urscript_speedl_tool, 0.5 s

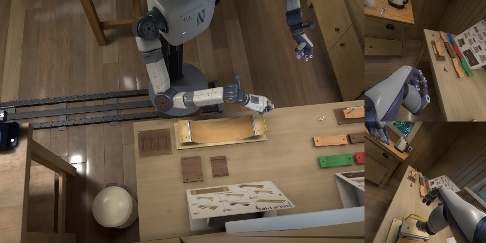R 394 1352 573, 36 93 -7, 93 -36 -11, 50, tips 15 15 125, 24 79 125, 7 80 125, -10 40 66, -22 39 59. L 612 1327 820, -17 62 -77, -91 -39 -12, 0, tips 17 -40 103, 21 -51 106, 7 -44 65, -10 -42 58, -21 -41 53. Base. Camera 1528, 1 94 35, 100 -1 0

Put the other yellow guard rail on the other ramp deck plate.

speedl(in_tool([0.127, -0.045, -0.136, -0.84, 0.03, 0.02]), a=5) # right
rq_move(122) # right
set_thumb([0.000, 0.000, 0.000]) # right
set_index([0.000, 0.000, 0.000]) # right
set_middle([0.000, 0.000, 0.000]) # right
set_ring([0.000, 0.000, 0.000]) # right
set_little([0.000, 0.000, 0.000]) # right
speedl(in_tool([0.000, 0.000, 0.000, 0.00, 0.00, 0.00]), a=5) # left
rq_move(255) # left
set_thumb([-0.001, 0.006, 0.005]) # left
set_index([-0.002, -0.006, 0.006]) # left
set_middle([0.000, -0.001, -0.008]) # left
set_ring([0.000, -0.002, -0.005]) # left
set_little([-0.001, -0.003, -0.006]) # left
set_base([0.000, 0.000, 0.000])
